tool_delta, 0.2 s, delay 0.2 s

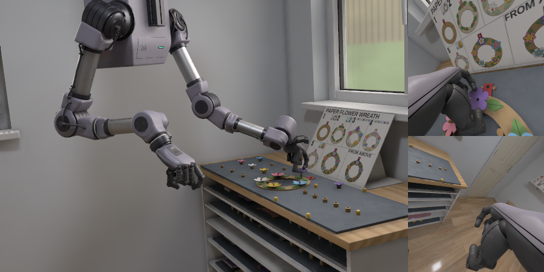R -81 370 1345, 0 100 0, 85 0 -52, 22, tips 15 21 109, 23 73 110, 5 43 74, -11 40 66, -27 37 59. L 350 474 1883, 0 100 0, -50 0 -87, 23, tips 15 -20 108, 23 -73 109, 5 -43 68, -12 -41 61, -27 -39 55. Base. Camera 519, -1 16 99, 100 7 0

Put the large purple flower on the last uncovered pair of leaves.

R500500500500500500499t500500500i500499500m500500500r500500499l500501499 L501500504500500500498t501499500i500501499m500500500r500500500l500500500 B500500500
